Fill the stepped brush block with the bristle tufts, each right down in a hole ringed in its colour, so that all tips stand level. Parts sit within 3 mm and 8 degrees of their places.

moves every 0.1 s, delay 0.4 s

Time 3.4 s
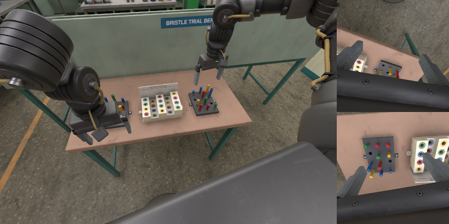C552 R542601376500600500406500467110e588515339 L449597302500600500406500467110e392510290

hold
B500500496
B502500484
B503500467
R503500500 L502500501 B505500451
B505500440
B506500431
B507500427
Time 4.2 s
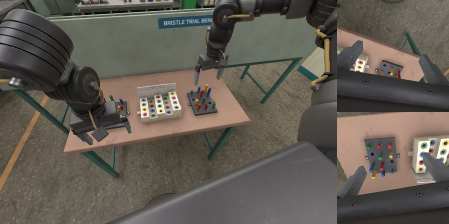C552 R542601376500600500406500467110e587515340 L449597302500600500406500467110e391510289

B507500428
R500500499 B506500433
B506500441
B505500452
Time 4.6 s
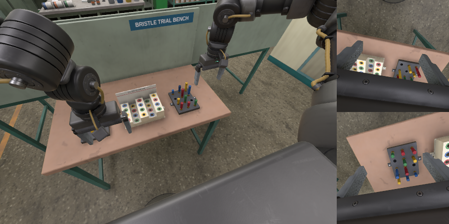C552 R543601376500600500406500467110e585515340 L449597302500600500406500467110e390510286

R499499500 B503500467
R497499500 B501500483
B505500496
R496499499 L497500498 B516500501
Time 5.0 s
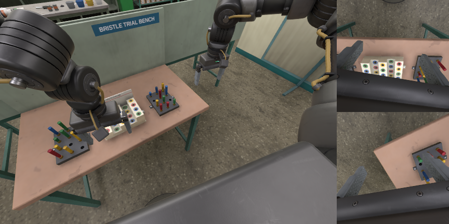C552 R543602376500600500406500467110e586515340 L449597302500600500406500467110e390510288

B531500501
B544500500
B553500500
B559500500
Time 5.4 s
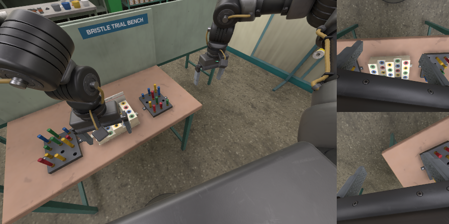C552 R542601376500600500406500467110e588515339 L449597302500600500406500467110e392510290

B561500500
B558500500
B552500500
B543500500
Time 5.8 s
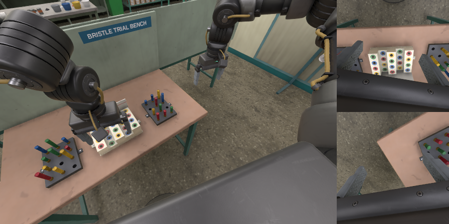C552 R542602376500600500406500467110e589515335 L449597302500600500406500467110e393510287

B530500500
B514500500
B505500507
B503500522
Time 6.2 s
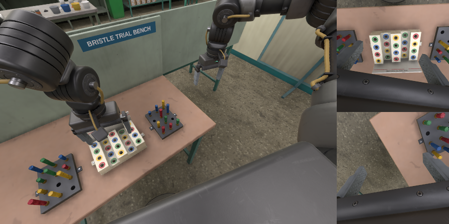C552 R542602376500600500406500467110e589515336 L449597302500600500406500467110e393510287

B505500541
R495500502 L496501501 B508500555
B510500563
B510500563
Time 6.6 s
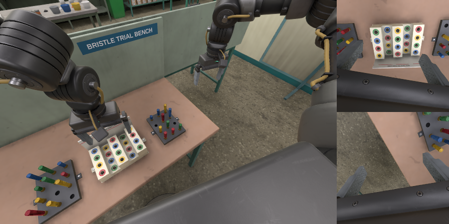C552 R542602376500600500406500467110e588515337 L449597302500600500406500467110e392510290

B508500555
B506500540
B503500520
R504500499 L503499500
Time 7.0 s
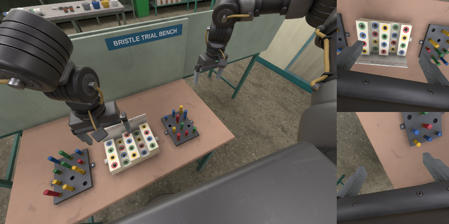C552 R542602376500600500406500467110e591515335 L449597301500600500406500467110e394510291

L503500502
hold
hold
hold
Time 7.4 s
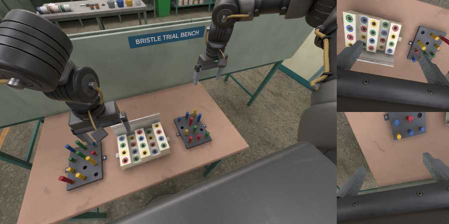C552 R542601376500600500406500467110e588515339 L449597302500600500406500467110e392510290

hold
hold
hold
hold
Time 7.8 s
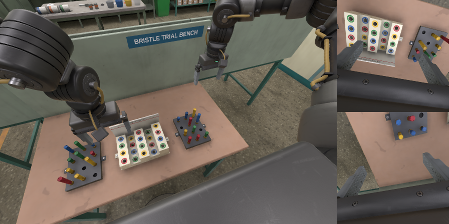C552 R542601376500600500406500467110e588515339 L449597302500600500406500467110e391510290

hold
R496501495500496500460 L493502501500496500460e496496496
R493503489500491500460 L485505503500491500460e492493491
R488507481500486500460 L474509505500486500460e482500489
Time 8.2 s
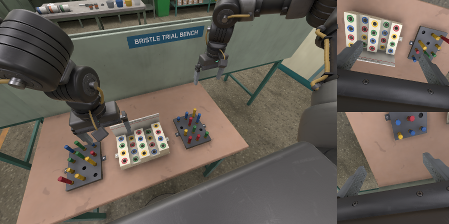C552 R542601376500600500406500467110e588515339 L449597302500600500406500467110e391510290

R484511475500484500460 L465513507500483500460e473509488
R480515469500482500460 L458518509500481500460e467516487
R477518466500482500460 L455521510500481500460e470513485
R477521465500482500461 L455524509500481500473e473510484
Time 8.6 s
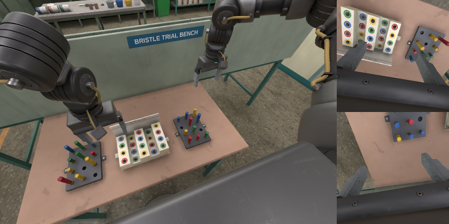C552 R541602374500600500408500460098e588515339 L446598303500600500408500460090e390509288

R479523466500482500500 L458526509500482500500e475513486
R481526468500482500500 L461529509500481500500
R482529471499482500500 L463532508500481500500
R484533474499482501500 L466537508501481501500
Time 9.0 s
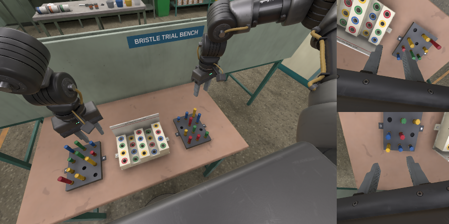C552 R533608361500600500421500439045e586516340 L429605306500600500421500438033e379513283

R486536477500482501500 L469541507501482501500
R488539480500482500500 L476544506500482500500
R491542484500483500500e479526511 L481545504500482500500
R493542489500489500500 L486546503500488500500
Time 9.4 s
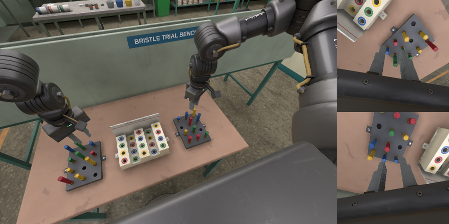C552 R525619349501600500438500421027e579521344 L414617310501600499440500420027e369521279

R496540494500494500500 L490546502501493501500
R498534497e496533505 L495541501
R500528499e503531503 L499534500
R501520500e503525501 L501524500
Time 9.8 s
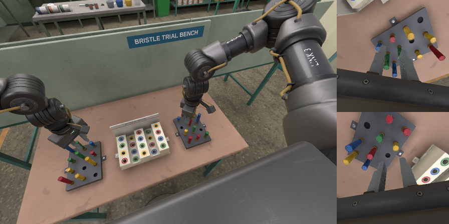C552 R520636342500600500459500409027e572531348 L404636312500600499462499408027e364535278

R501512500e502513501 L501515500
R500505500e500506500 L500507499e498507500
hold
hold
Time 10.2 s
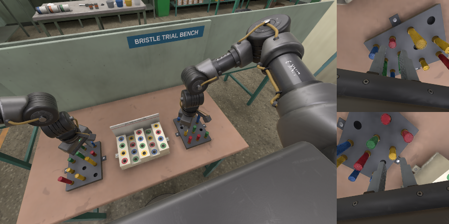C552 R520648341500600500462500408027e569543351 L402651312500600500465500406027e364547280

L500498501
hold
R501503499
R501507499
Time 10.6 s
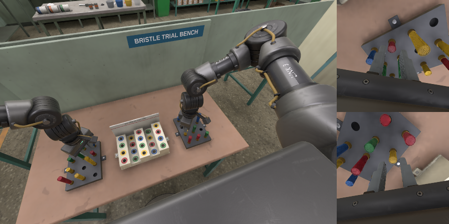C552 R520650341500600500461500408027e569547351 L402653312500600500465500406027e364550280

R500512499
R500515500
R500515500
R500514500
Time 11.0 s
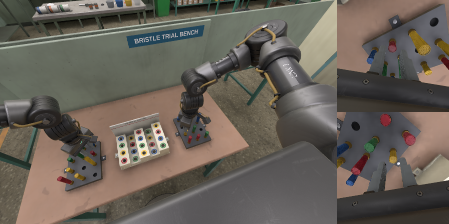C552 R520651341500600500461500408027e569547351 L402653313500600500465500406027e364550280

R500511500
R500507500
R500503500
hold
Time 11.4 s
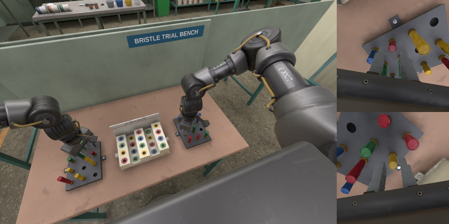C552 R520656340500600500461500408027e568551351 L402653313500600500465500406027e364550280

hold
R500500500500500500473
hold
hold
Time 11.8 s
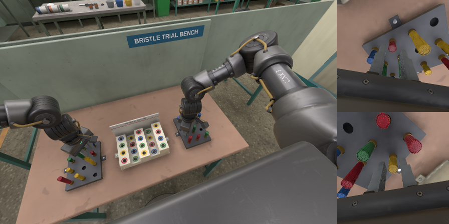C552 R520659341500600500461500408027e568554351 L402653313500600500465500406027e364550280

hold
hold
hold
R500499499
R500492499
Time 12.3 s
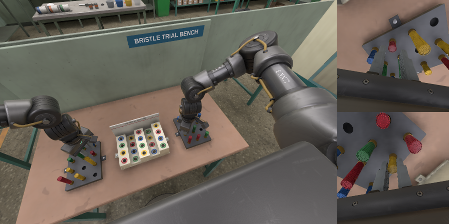C552 R520659341500600500461500408016e568554351 L402653313500600500465500406027e364550280

R500483499e502485501
R496470498e498475500
R490461494e493470500
R479459488e481471500
R469464482e471474501
R461475477e457482500
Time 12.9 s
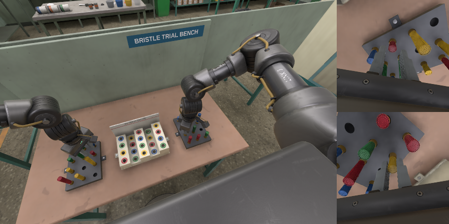C552 R520656340500600500461500408016e568551351 L402654312500600500465500406027e364550280

R456485474e450489499
R454494472e446497497
R453497473e446500494
R453500473e446503491
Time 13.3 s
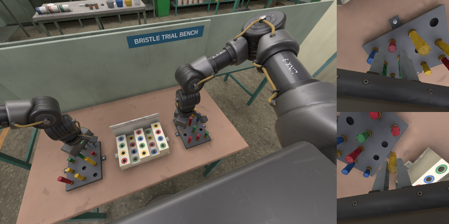C552 R512642336500600500461500408016e562540351 L402654313500600500465500406027e364550280

R452500472e448503489
R453501472e449504486
R455502473e454505485
R461504477500500501500e461506485
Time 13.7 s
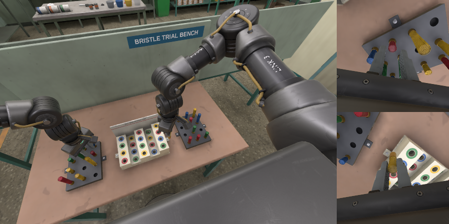C552 R495638326501600500461501408016e541538350 L402654313500600500465500406027e364550280

R469507481e468507486
R482509489
R494512495
R500508500
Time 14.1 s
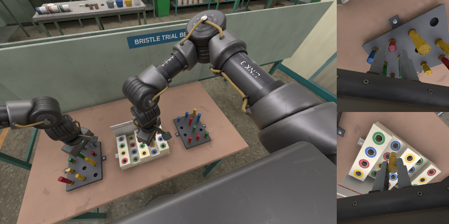C552 R476638315501600500461500408016e520540345 L402654313500600500465500406027e364550280

hold
hold
R500500500
hold
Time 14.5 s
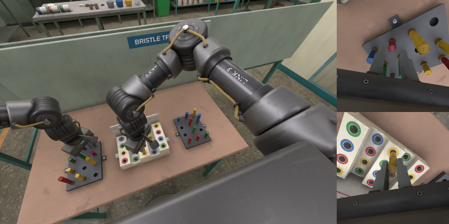C552 R467642310500600500461500408016e511543341 L402654313500600500465500406027e364550280

R500501500
R500503500
R499506500
R499509500
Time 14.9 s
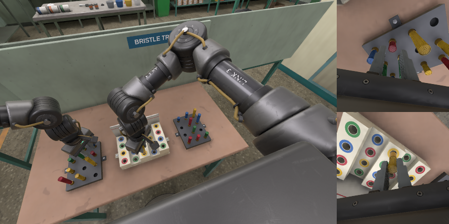C552 R467643310500600500461500408016e511544341 L402654313500600500465500406027e364550280

R500510500
R500509500
R500508500
R500508500
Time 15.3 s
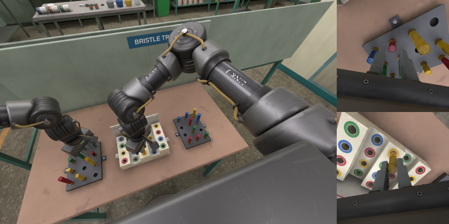C552 R467644310500600500461500408016e511545341 L402654313500600500465500406027e364550280

hold
hold
R500503500
hold
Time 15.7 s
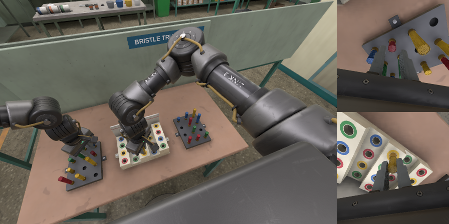C552 R467647310500600500461500408016e510548341 L402654313500600500465500406027e364550280

hold
R501507500 L500505501
R501511500 L499510502
R501508500 L499516501
R501503500 L500518501
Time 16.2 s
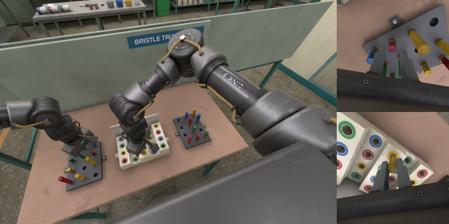C552 R467648310500600500461500408016e510549341 L402654313500600500465500406027e364550280

R501501500 L500517501
R501500500 L500513501
hold
hold
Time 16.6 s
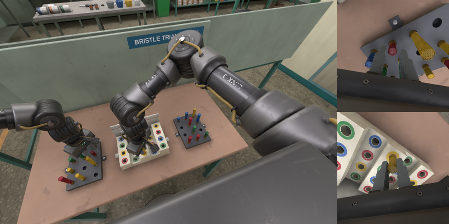C552 R467649311499600500461500408016e510549341 L402659313500600500465500406027e364553281

hold
R501500500500500500511 L500500500500500500473
hold
hold
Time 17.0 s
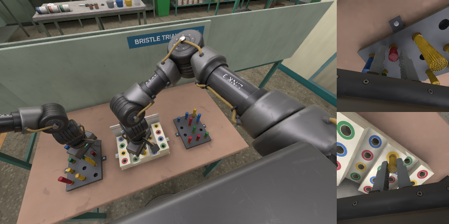C552 R467649310499600500461500408016e510549341 L402663313500600500465500406027e366557281

hold
R500495500 L501496499
R500487500 L501488499
R502477501 L503476501
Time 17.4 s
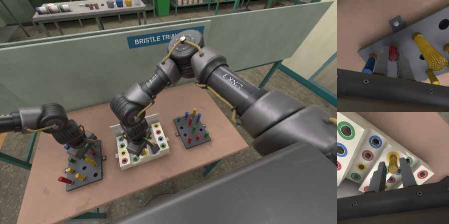C552 R467649310499600500461500408027e511549341 L402663313500600500465500406016e365557281

R506470502 L508464503
R519472506e519474507 L519459506
R534482511 L532461510
R548492516 L542468513
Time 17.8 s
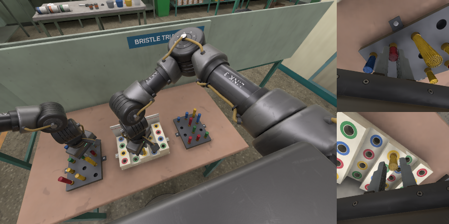C552 R467646310499600500461500408027e511548341 L403660313500600500465500406015e365555281

R553498519 L548475516
R555500519 L550483516
R554500518e555496512 L551488516
R553500518500499499500 L552493515500500499500
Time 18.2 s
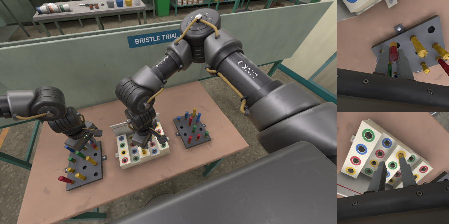C552 R476636314499600500461500408027e519539344 L411645316500600501465501406015e368546284

R553500518 L553496516
R554501519 L553500516
R555501519 L554500517e548501520
R555503519e564501493 L554500516e551501518
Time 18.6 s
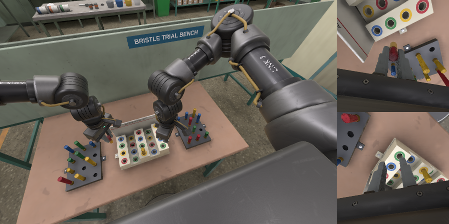C552 R497636320499600500461500408027e539538350 L431638322500600500465500406015e382542294

R554506518e562504489 L553499516
R551510518e560508486 L552500516
R550517516e555513484 L551503515
R544522515e546516484 L548504515
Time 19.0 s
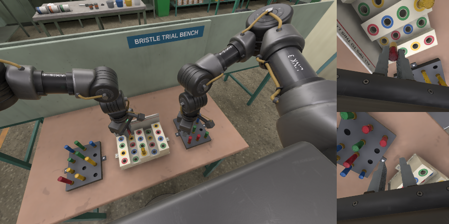C552 R519636328500600500462500407027e564537350 L452637328500600500465500406015e400542303

R535525512e534519487 L542504513
R522525507e522526491 L528508509
R509519504e513523495 L513510505
R502513501 L502511501
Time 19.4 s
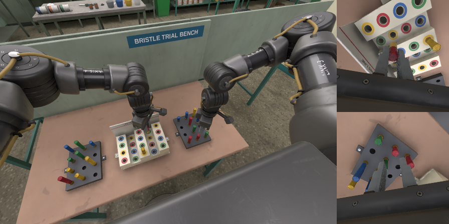C552 R540641335500600500462500407027e589541345 L473638334500600500465500406015e421544308

R499505500
L499501499
hold
hold
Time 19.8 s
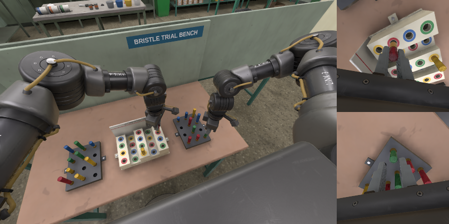C552 R547650337500600500462500407027e599549341 L483642337500600500465500406015e434547309

R500503500 L500502500
R499507500 L499505500
R499511499 L499510500
R499513499 L499514500
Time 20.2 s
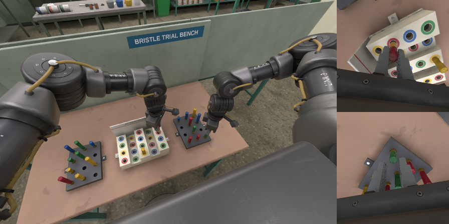C552 R548651337500600500462500407027e600551341 L483642337500600500465500406015e435548309

R500514499 L500517500
R500513500 L500518499
R500511500 L500511499
R499507500 L500503500
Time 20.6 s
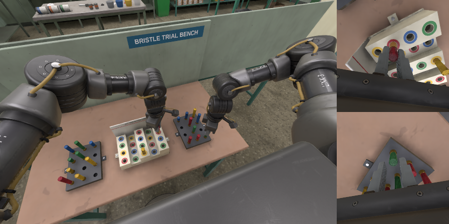C552 R547654337500600500462500407027e599552341 L483645337500600500465500406015e435549309

R500504500 L500501500
L500499500
hold
hold
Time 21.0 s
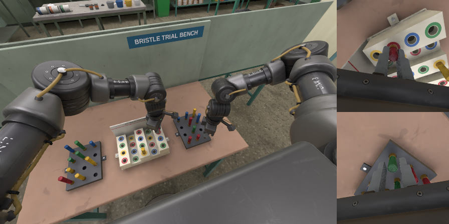C552 R547659337500600500462500407027e598556342 L483649338500600500465501406015e436552309

R500500500500500500473 L500499500500500500512
hold
R500500500
hold
hold
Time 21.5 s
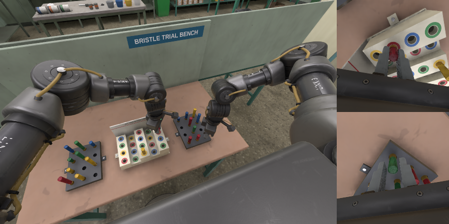C552 R547660337500600500462500407027e598557341 L483648337500600500465500406015e436552309

hold
R499495500 L500496499
R500487500 L500488500
R497473499 L499477499
R493460498 L496468498
